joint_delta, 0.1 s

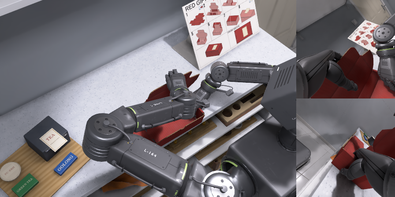R joints 46 45 -64 98 91 -60 -54, 452 -107 870, 0 5 -100, -3 100 5, 3, tips 13 34 103, 17 50 104, 4 50 103, -10 49 101, -22 50 91. L joints 103 34 -111 130 20 -60 95, 481 -15 1073, 38 -22 -90, -77 46 -44, 71, tips 13 3 105, 17 -81 106, 4 -81 105, -10 -81 102, -23 -81 89. Torso joints 769. Base. Camera -92 536 2021, 49 -36 -79, -59 -81 1

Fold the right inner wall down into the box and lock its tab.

R491512498525494506509497t503528484i500482492m500494498r500496499l500500500 L497499503515498479506499t500499500i501501500m500500500r500500500l500500500 B500500500
